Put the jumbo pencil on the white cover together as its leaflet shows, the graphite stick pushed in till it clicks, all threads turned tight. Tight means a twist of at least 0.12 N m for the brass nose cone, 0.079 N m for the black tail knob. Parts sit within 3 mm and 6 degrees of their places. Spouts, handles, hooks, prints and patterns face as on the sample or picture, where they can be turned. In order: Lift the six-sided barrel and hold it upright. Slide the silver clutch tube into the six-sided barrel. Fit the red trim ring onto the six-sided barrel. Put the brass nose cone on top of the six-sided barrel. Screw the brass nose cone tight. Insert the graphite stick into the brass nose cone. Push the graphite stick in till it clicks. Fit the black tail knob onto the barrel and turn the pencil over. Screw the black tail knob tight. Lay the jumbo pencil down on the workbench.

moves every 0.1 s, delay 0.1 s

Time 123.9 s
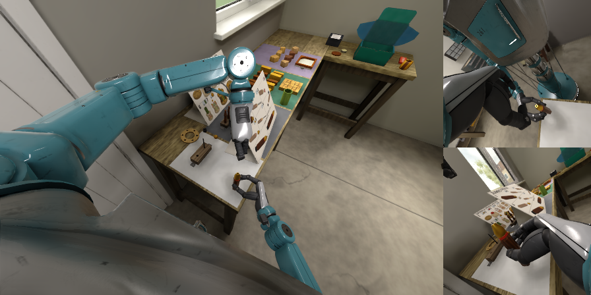C553 R514647315415519550550499586017t516529624i524561626m506561625e554615204 L508597321500600500480500598028t516483607i516424608m506456575e442559329 E525553

L480492531500472500500t500498500i500501500m500500499
L478495534500471500500
L476497537500471500500m500500501
L474500541501472500500i500499500
L473502542501472500500
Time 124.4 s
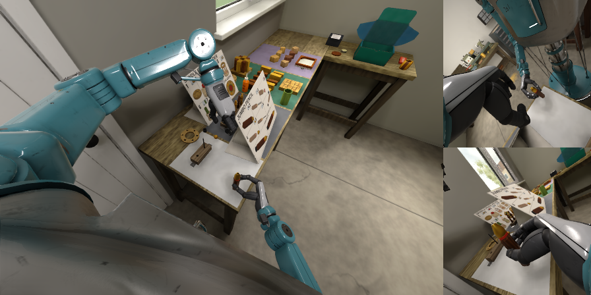C553 R514647315415519550550499586017t516529624i524561626m506561625e554614204 L497594339500600499434501576026t516481607i516424608m506456574e425556327 E525553

L475505540501472500500
L477508536500471500500e477496491
L479512532500471500500e478497491
Rt501521493 L481516529501473500500
L483523527501482500500
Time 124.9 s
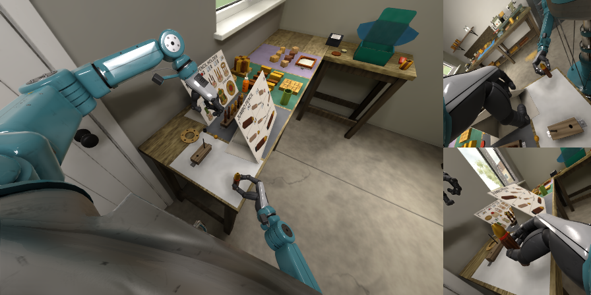C553 R514647315415519550550499586017t516529624i524561626m506561625e554614204 L485598358500600499406500533026t516481607i516424608m506456574e412555323 E525553

L484530525501490500500
L488540519
L492546513
L496548506
L499549502
